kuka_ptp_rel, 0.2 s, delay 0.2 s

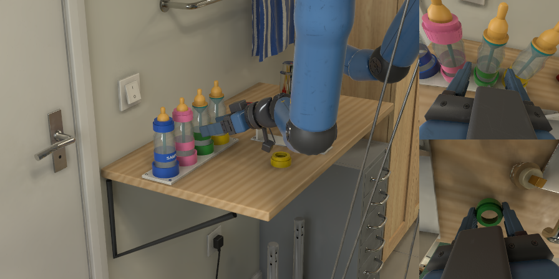R joints 11 24 71 0 -94 -52, 571 -313 31, 1 0 -100, 65 -76 0, 51. L joints -38 9 77 -67 -55 80, 598 22 84, 89 26 -37, 27 -96 0, 68. Torso joints 800. Base. Camera -681 1159 731, 70 -61 -37, -67 -75 -2

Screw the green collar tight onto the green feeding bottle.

R: PTP_REL {A1 -3.30, A2 0.84, A3 4.70, A4 0.04, A5 -5.17, A6 -11.22}
R: GRIP(46.6)
L: PTP_REL {A1 -0.01, A2 0.05, A3 -0.08, A4 -0.01, A5 -0.01, A6 0.01}
